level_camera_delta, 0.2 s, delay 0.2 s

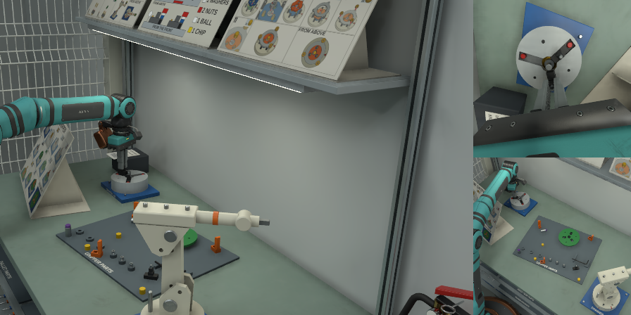R -390 700 1879, 0 100 0, -41 0 -91, 9. Base. Camera 797, 1 33 94, 100 -4 0

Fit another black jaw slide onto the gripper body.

R500503500500500500491 B500500500
